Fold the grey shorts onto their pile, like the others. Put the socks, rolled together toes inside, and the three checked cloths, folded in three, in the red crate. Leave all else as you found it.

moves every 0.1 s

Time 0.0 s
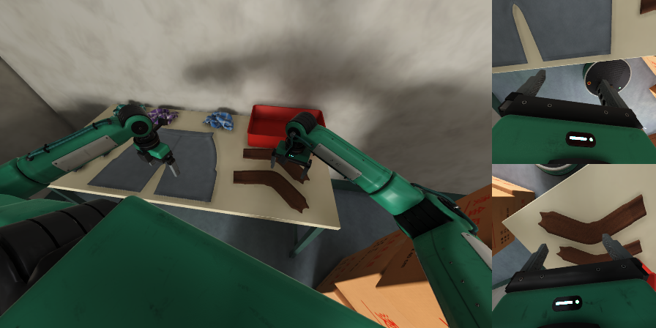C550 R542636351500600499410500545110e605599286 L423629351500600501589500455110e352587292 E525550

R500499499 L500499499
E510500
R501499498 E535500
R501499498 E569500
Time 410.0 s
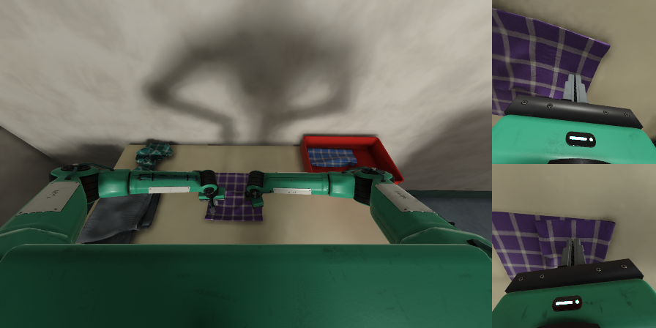C555 R511702332500600500521500402003e595618308 L462702333500600500400500498002e383607308 E500554

R500516511 L502514511
R500514506 L501512505
R500509502 L500508502
hold
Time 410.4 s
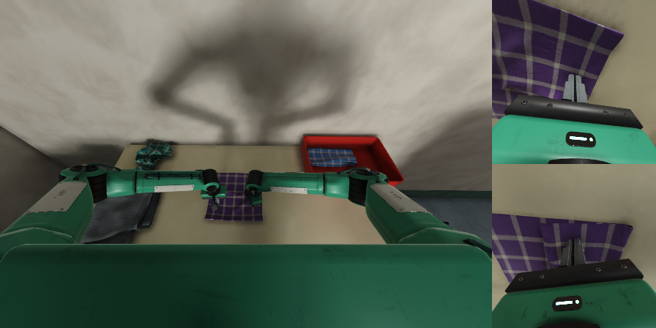C555 R510708336500600500521500402003e593620308 L463707337500600500400500498002e386609308 E500554

hold
hold
L500501499
R501501495 L500501495
R501501491 L499501491
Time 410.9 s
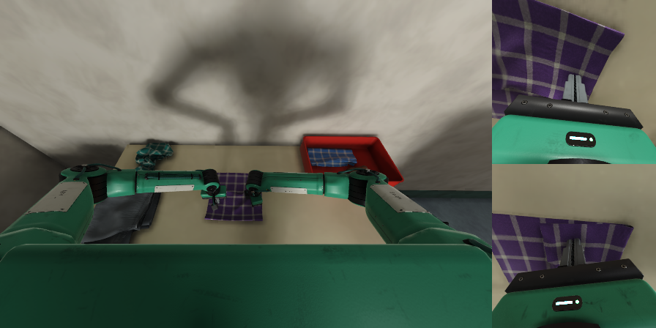C555 R510708335500600500521500402003e593620308 L463707337500600500400500498002e385610308 E500554

R501501489 L499501488
R501501488 L499501487
R501501488 L500501487
R501501488 L500501488
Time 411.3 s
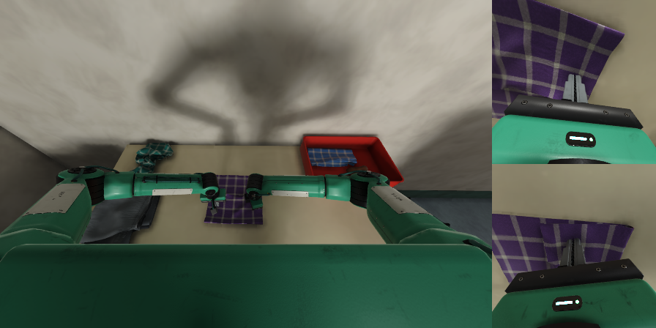C555 R510708331500600500521500402003e594621307 L463707333500600500400500498002e384610307 E500554

R501501488 L500501488
R501501488 L500501488
R501501488 L499501487
R501501489 L499501488
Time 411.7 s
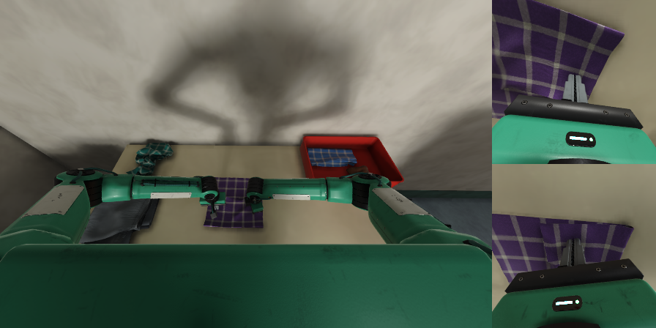C555 R511708327500600501521500402003e595622305 L463707328500600500400500498002e383611306 E500554

R501501492 L499501492
hold
hold
hold
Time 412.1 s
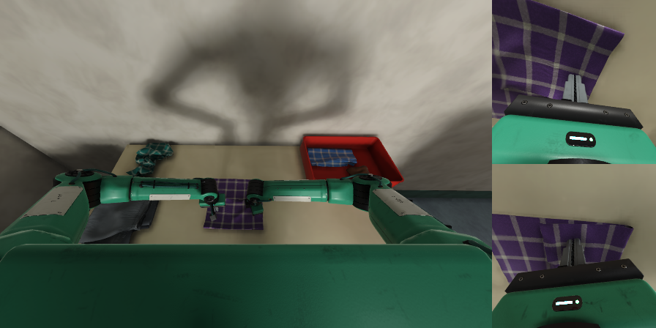C555 R511708326500600500521500402003e595622305 L462707327500600500400500498002e382611305 E500554

R501497499500500500505 L500498498500498501505
R501493500500500500507 L500494499500496501508e500496503
R501486501 L500487500500493500500
R501480502500501500507e504490506 L500481502500489500507
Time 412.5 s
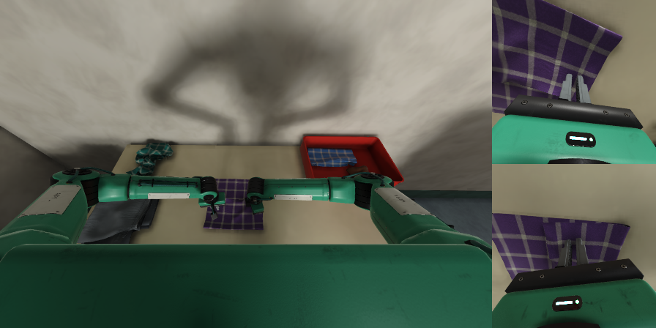C555 R511704326500600500521500402016e596621305 L462703327500600500401500490017e382609305 E500554

R500482502500502500500e503491506 L500483503500486500500
R500488503500502500506e501494505 L501488504500484500505
R500494504500502500500 L500495504500483500500
R500497505500502500505 L501498505500483500506
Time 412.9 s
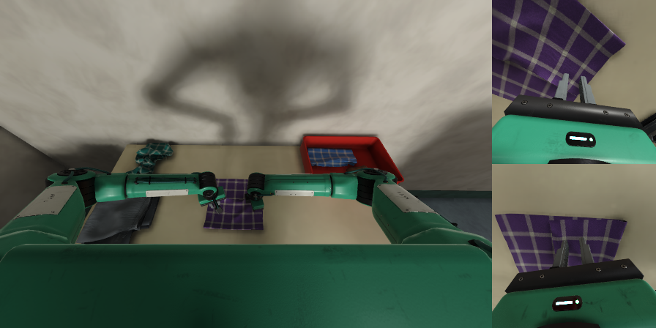C555 R511699328500600500518500402028e597619307 L462699329500600500406500466028e380609305 E500554

R500499504500503500500 L500499505500483500500
R499500504500503500506 L501499505500482500505
R499500504500502500500 L501500505500482501500
R499499505500502500505 L502500505500483500505
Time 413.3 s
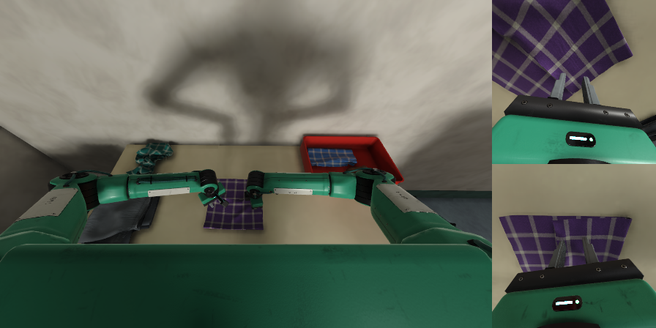C555 R510699330500600500514500401039e597619308 L463699332500600500418500443038e381611303 E500554

R499499505500503500500 L502499506500483500500
R499499505501503500505 L501499505500482500506
R499499505501502500500 L502499504500482500500
R499499505500502500506 L502499505500483500505
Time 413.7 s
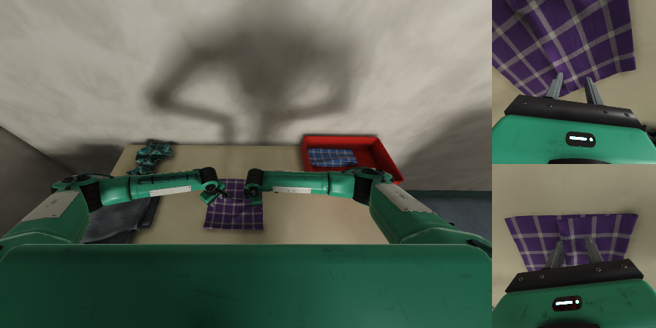C555 R510699333500600501510501401050e595619308 L463699334500600500436500423049e382613302 E500554

R499499504500502500500 L502499505500483501500
R499500504500502500505 L501500504500483501506
R499500504500503500500 L501500503500483500500
R500499503500503500506 L501499503501482500505
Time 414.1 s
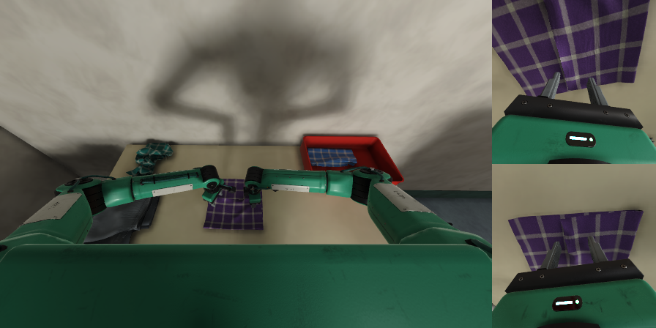C555 R509699334501600500507500400055e594619308 L464699336500600499455499411055e383616301 E500554

R500499502500502501500 L501499503501482500500
R500500501500502501500 L501500502500483500500
R500503500500502500500 L500503501500484500500e504503500
R500508500501502500500 L500507500500486500500
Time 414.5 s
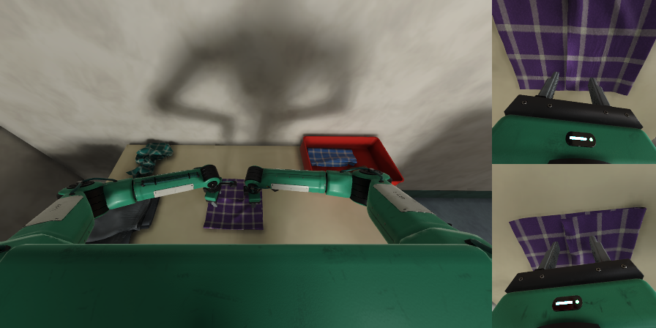C555 R509700335500600500504500400061e594619308 L464700338500600500480500402060e383618300 E500554

R500515500501502500500 L500513500500489500500
R500519500 L501518499500491500503
R500515500500501500500 L501515499500494500500
R501509499 L500508500500496501500
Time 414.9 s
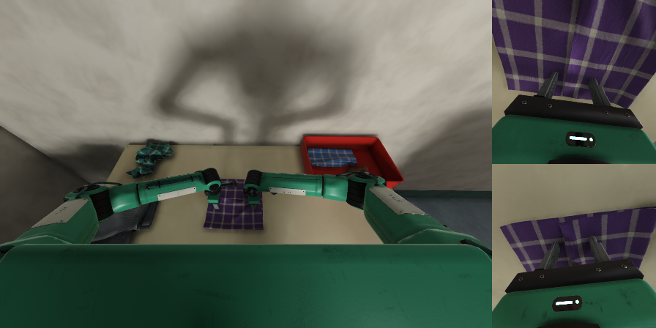C555 R509707336500600500501500400061e592623306 L464707338500600500494500400063e386621298 E500554

L500503499
L500502498500500500497
R500501499
L500502499500500500500
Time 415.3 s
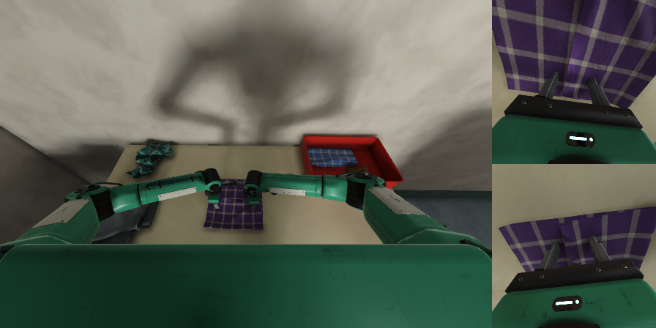C555 R509708336500600500501500400060e592623306 L464707338500600500496500400060e386622299 E500554

hold
hold
R500501498500500500508 L500502497500500500508
R500501496500500500514 L500502495500500500515
R501501495 L499501494
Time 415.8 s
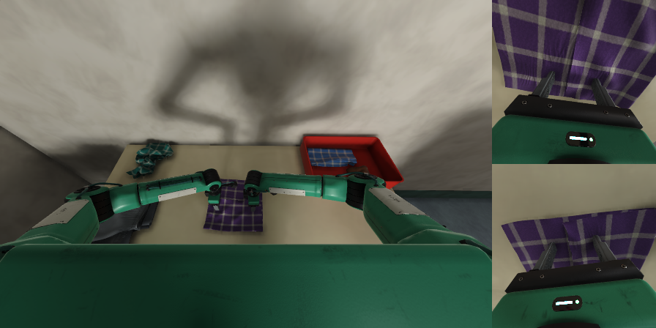C555 R509708335500600500501500400074e592623306 L464707338500600500496500400075e386622298 E500554

R501501494500500500507 L499501495499501500506
R501501494 L500502494
R501501495500500500506 L500502494500500500507
R501501495 L500501494
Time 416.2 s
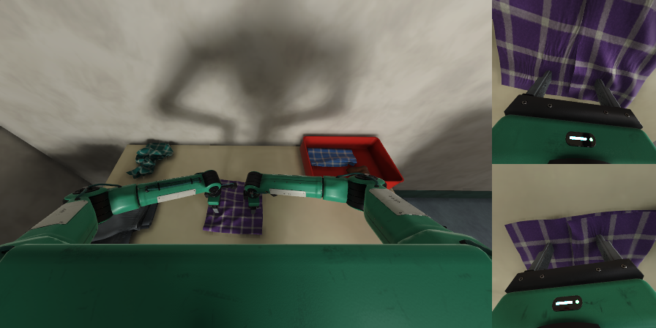C555 R509708334500600499501499400087e592623306 L464707336500600500496500400087e385622298 E500554

R501500495500500500507 L499501495499500501506
R501500495 L499501494
R501500496500500500506 L500501494499500500507
R501500495 L500501494
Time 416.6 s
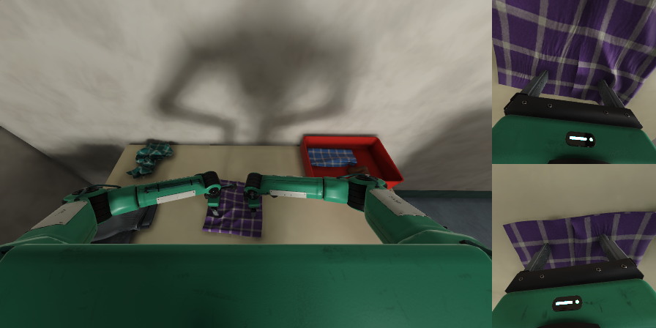C555 R509708332500600499501499400100e593624305 L464707334500600500496500400100e385622297 E500554

R501500496 L499501495
R501500497
hold
L500501498
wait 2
R500498499
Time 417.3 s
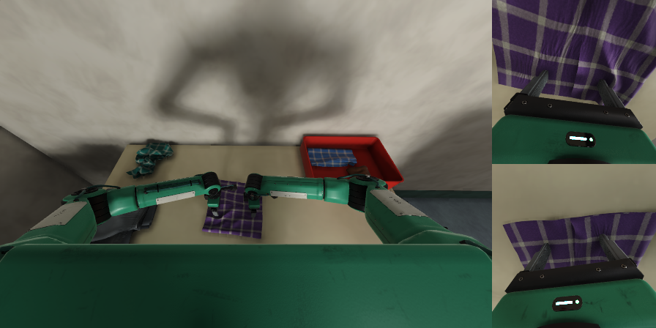C555 R509708331500600499501499400100e593624305 L464707334500600500496500400100e384622297 E500554

R500494499e500496504
R500490499501500500500e502494505
R501487499501500500480
R501490495500502500500
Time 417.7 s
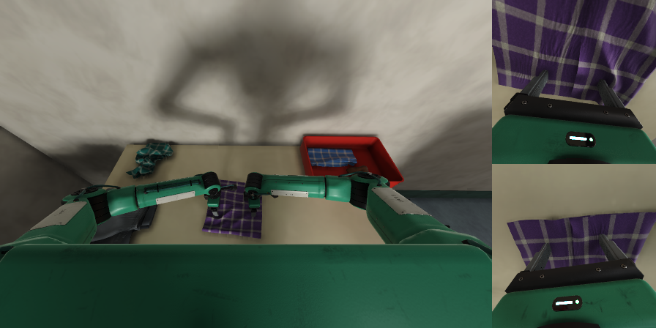C555 R509704331500600500501500400087e594622306 L464707334500600500496500400100e384622296 E500554

R501495492499505500475
R501502490498505500500
R501506491498505500500
R501509494
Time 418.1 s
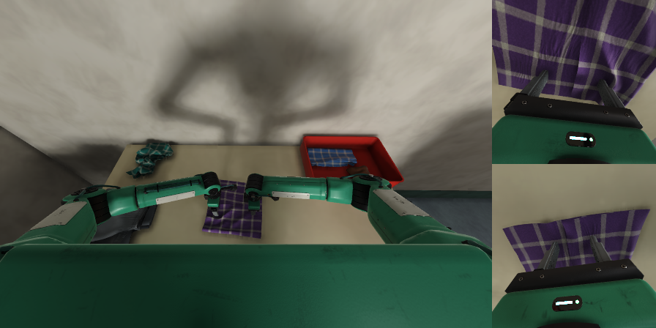C555 R510704328500600497494497400062e595623305 L464707334500600500496500400100e384622297 E500554

R500510497
R500508499
R500505499
hold
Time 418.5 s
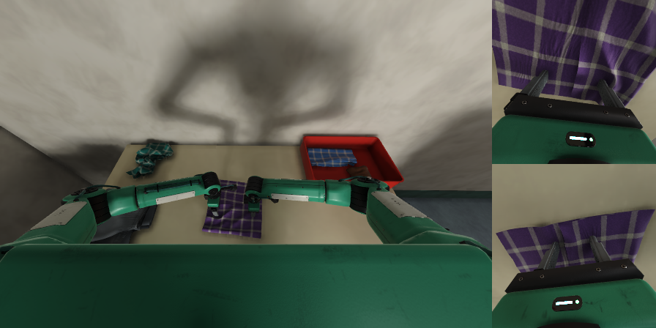C555 R509708327500600498493498400062e594625304 L464707334500600500496500400100e384622297 E500554

R500502499499500500500
hold
hold
R501502499500499500500
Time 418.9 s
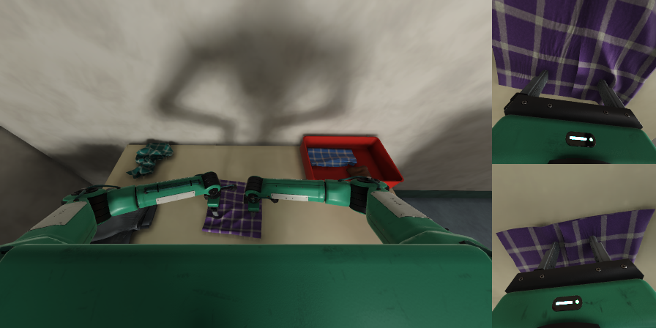C555 R509708328500600497493497400062e594625304 L464707334500600500496500400100e384622297 E500554

R501502499500498500504
R500502499500498500500
R500502498499498500507
hold
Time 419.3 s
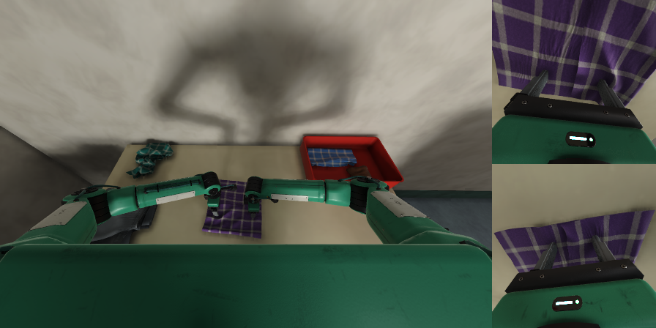C555 R509708327500600498496498400072e594625304 L464707334500600500496500400100e384622297 E500554

R501502497500499500507
R500502496
R500502495499500500507
R500502493
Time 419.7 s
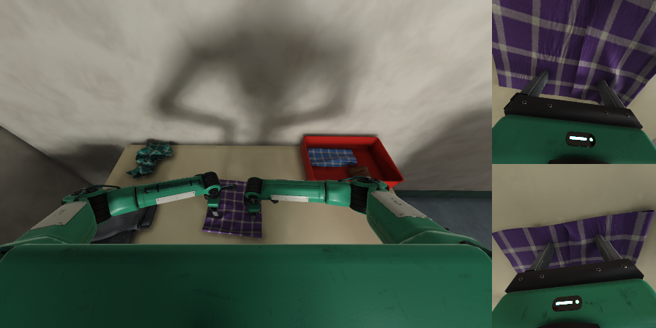C555 R509708327500600499496499400086e594625304 L464707334500600500496500400100e384622297 E500554

R501502493500500500507
R501502492
R501502492
hold
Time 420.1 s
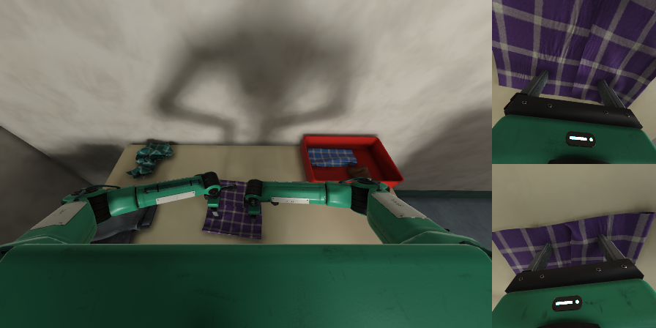C555 R509708324500600499496499400093e595625303 L464707334500600500496500400100e384622297 E500554

hold
hold
R501497498500499500497 L500497498499501500497
R502491499500498500495 L500491499499501500492
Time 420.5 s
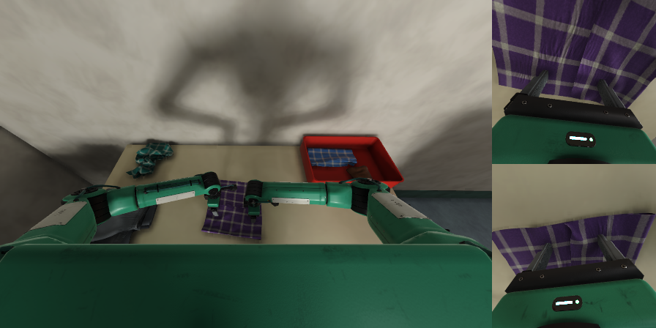C555 R509707324500600499497499400090e595625303 L464707333500600499496499400097e384622297 E500554

R502482504501497500500 L500484502500500500497
R503479508501496500488e505486509 L500481505501500500487
R505486515500498500500e503487509 L498487513500502500500
R507495524499501500487e501491507 L496495523499504500471
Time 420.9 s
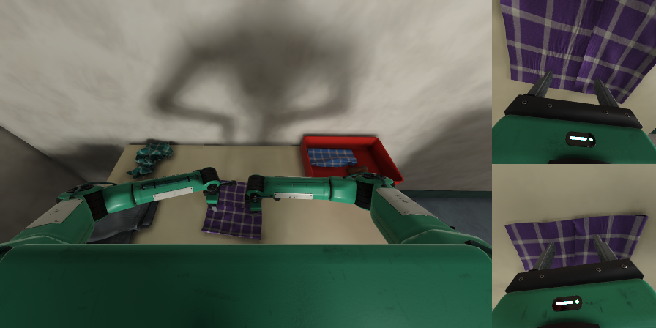C555 R511701328500600500501500400076e597621306 L464701337500600500494500400079e383619298 E500554

R509500533499503500500e498493507 L494498534499504500500
R510499540499503500487e496492509 L493499542499504501485
R510499543499502500500e493492510 L493499545499504500500
R509500542499502500494 L493499544499504500494
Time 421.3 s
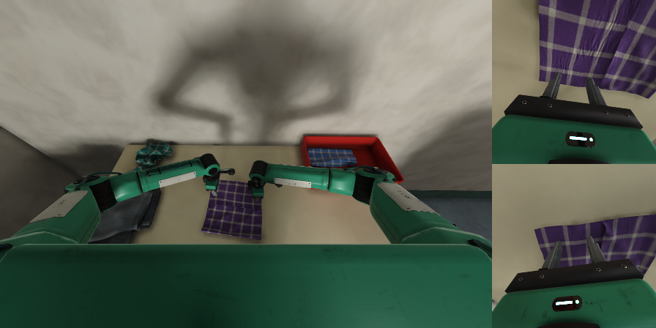C555 R515701343500600497497498400050e596618309 L461700353500600497488497401050e388617305 E500554

R507501536499502500500 L496500537500503500500
R506504527 L499504528500502500500
R503506517 L500506517
R502506509 L501506509
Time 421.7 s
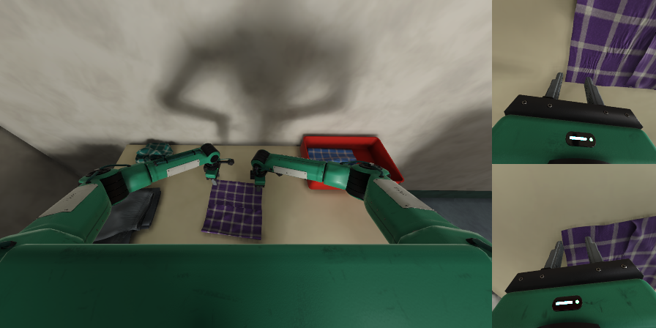C555 R517702356500600496495496400044e592617311 L460702366500600496485496401044e395616309 E500554

R501504503 L501503503
hold
hold
hold
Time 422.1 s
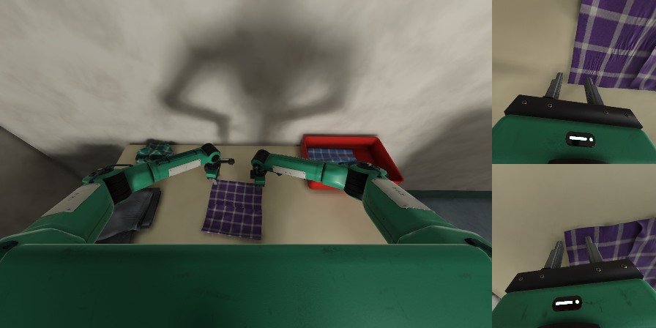C555 R518704357500600496495497400044e591617311 L460703368500600497485497401044e396616310 E500554

R501504500 L499504498
R502508501 L497508498
R502510502 L497510497
R502509502 L497509497
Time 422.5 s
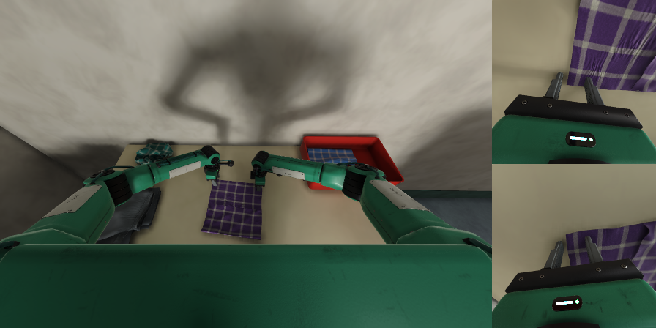C555 R518707358500600496495497400044e590618311 L459706367500600497485497401044e396617309 E500554

R501505500 L499505498
hold
L499502499
hold
R501501499500500500493 L499502498500500500493
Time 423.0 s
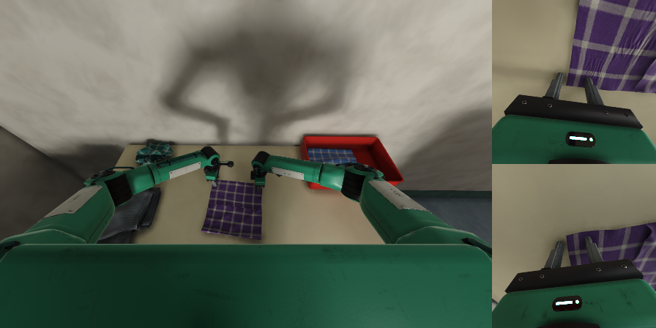C555 R518708359500600497495497400044e589618311 L459707367500600498485498401044e396618309 E500554

R500501497 L499502497
R500501496500500500491 L499502495499500500492
R500501495 L499502494
R500501495500500500490 L499502495500500500490
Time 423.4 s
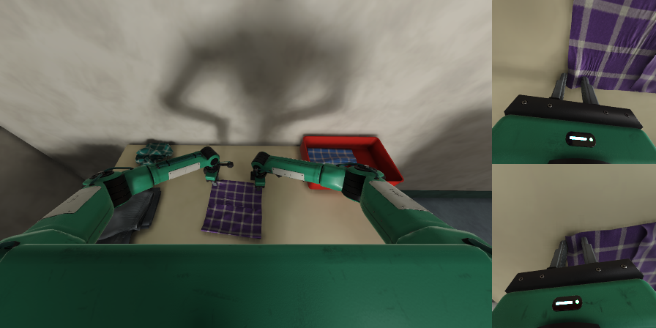C555 R518708358500600497495497400021e589619311 L459707366500600497485497401021e396618308 E500554

R500501494500500500490 L499502494500500501490
R500501495500501501493 L499502494500500500493
R500501495 L499502494
R500501495500500500496 L499502494500500500491
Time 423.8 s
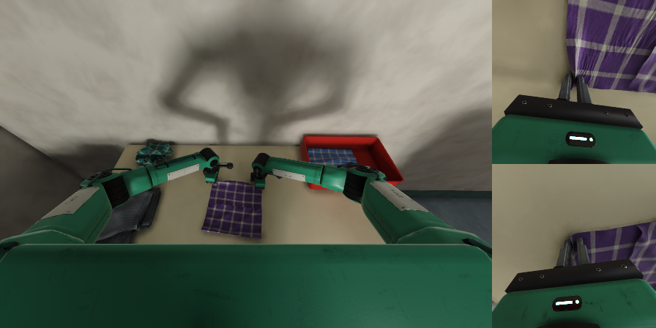C555 R518708356499600496494496400007e590619310 L459707365500600497485497401009e395618308 E500554

R500501495 L499502494500500501496
R500501495500500500495 L499502494
R500501494 L499502494500500500495
R500501494 L499502494
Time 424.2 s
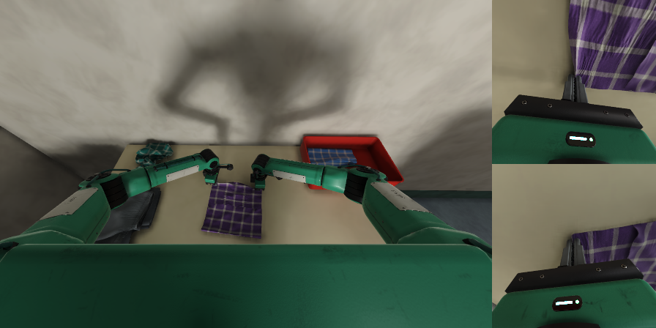C555 R518708354499600496495496400003e591619310 L458707363499600498485498401003e394618307 E500554

L499502495
hold
hold
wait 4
R500496497501500500500 L500497496
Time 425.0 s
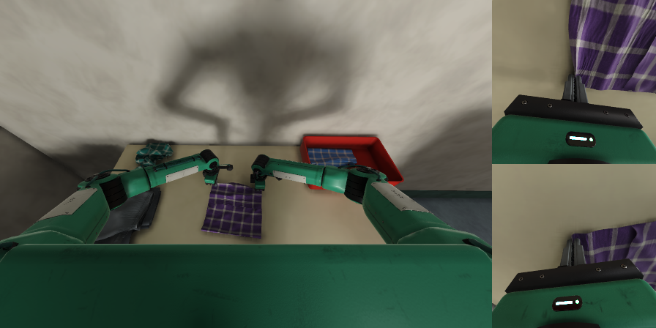C555 R518708354499600496495496400003e591619310 L458707362499600498485498401003e393618307 E500554

R500491496502499500500 L499491495
R500487496502499500500 L499487495501500500500
R500486496502499499500 L500486495502500500500
R500486496 L500487495e493493501
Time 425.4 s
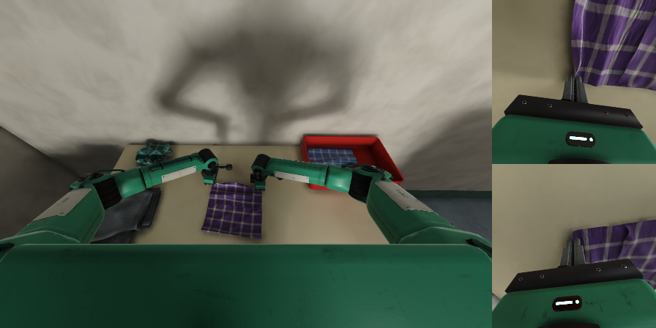C555 R517703352500600499496499400003e594618309 L458702360499600499485499401003e390617306 E500554

R499487496502499500500 L500488496501500499500
R500492497 L500492498
hold
hold
hold
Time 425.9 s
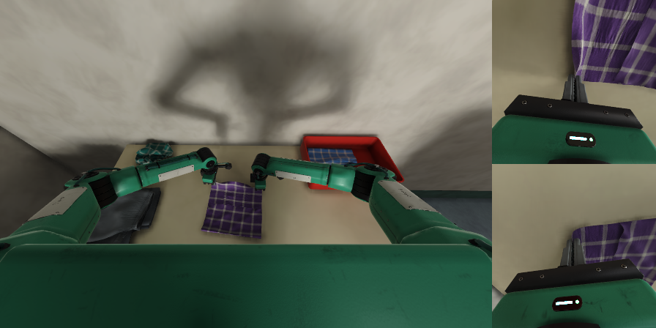C555 R517700351500600501497501400003e596617309 L458699360500600499485500401003e388615306 E500554

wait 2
R500499499 L500499499
R499499501 L499499500501499500500 B499501498
R498499503500499500500e494496505 L498499501 B497502496
R497499505500498500500 L496499502500499500500 B495503494
R495499507500498500500 L495499503500498500500 B493504492
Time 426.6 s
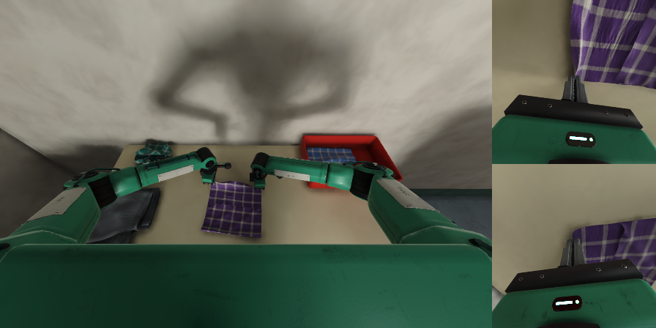C555 R517700353500600500498500400003e594616311 L457700360500600500486500401003e387615305 E500554

R494499508500498500500 L494499504500497500500 B491505489
R494499510501498500500 L494499505 B490505487
R493499511501497500500 L492499505501497501500 B489506486
R492499513500497500500 L492499506501496501500 B489507485
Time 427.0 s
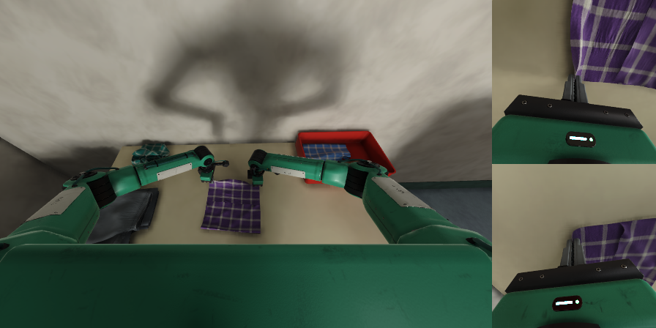C555 R514700358500600501502501400003e590615313 L454700363500600500490500401003e387614306 E500554

R491499514500496500500 L491499507500497500500 B488508483
R490499514501496500500 L490499507500497500500 B487508482
R490499514501496500500 L489499507500496500500 B486508482
R490499514500497500500 L489499506500496500500 B486508482
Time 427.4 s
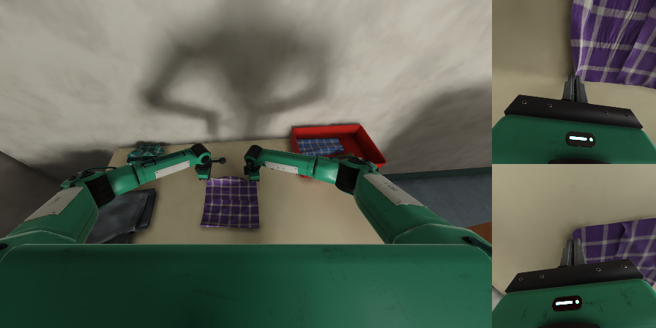C555 R510700364500600501507501400003e583615315 L450700366500600500495500400003e386614305 E500554

R491499514500497500500 L490499506501497500500 B486508482
R490499513501496500500 L490499506501497500500 B487508482
R490499513501496500500 L490499506500496500500 B487508483
R491499512500497500500 L491499505500497500500 B488507485
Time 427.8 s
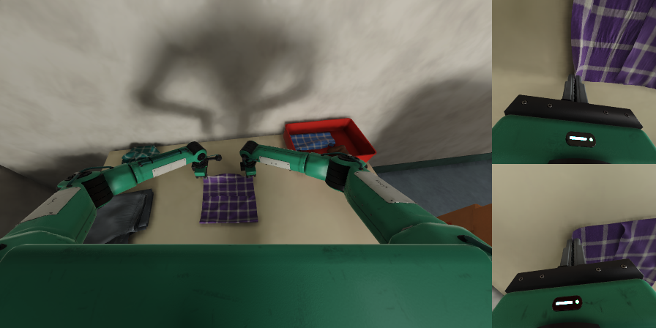C555 R505700370500600501513501401003e576614318 L445700369500600500501500400003e385613305 E500554

R492499510500498500500 L492499504500497500500 B489506486
R493499508501498500500 L493499503 B491505487
R494499507501498501500 L495499503500498501500 B492505489
R496499506500498500500 L496499503500498501500 B493504492
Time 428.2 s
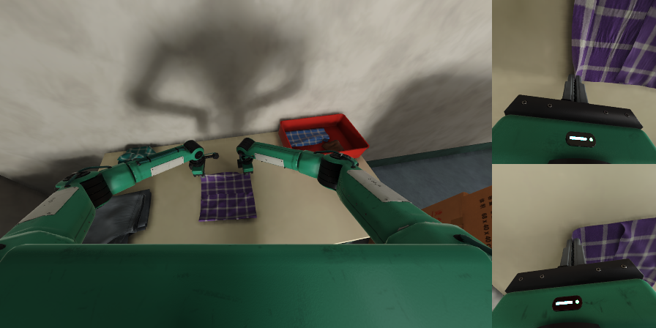C555 R502700375500600501516501401003e570613319 L442700371500600500504500400003e385613305 E500554

R497499504500498500500 L498499501 B495503494
R498499502 L498499500501499500500 B497502496
R500499501
L501499499500500500500
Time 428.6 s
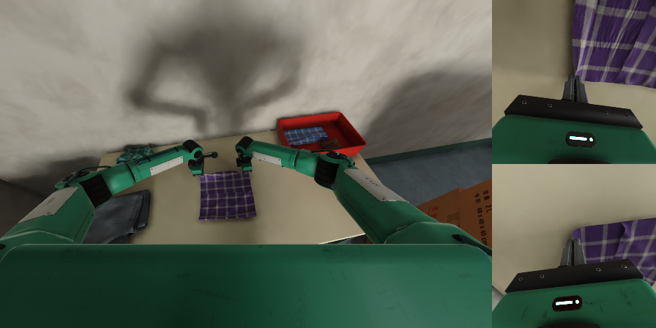C555 R501700376500600501517501402003e568613320 L441700372500600500506500400003e385613305 E500554

hold
hold
hold
hold
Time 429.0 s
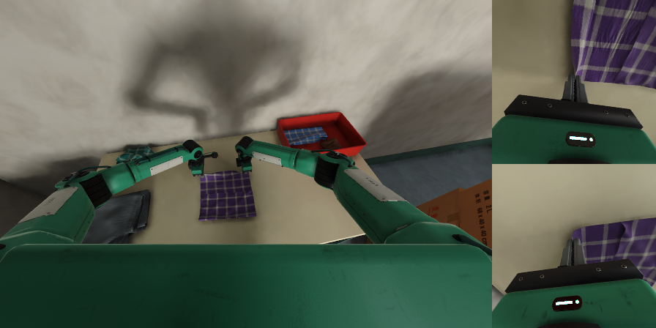C555 R501700376500600501517501402003e568613319 L441700372500600500506500400003e385613305 E500554

R501496497 L501496498
R502493495501500500500 L502493496501500500500
R503488491502500500500 L503487493503500500500
R503483487503499501500 L503483489504500500500
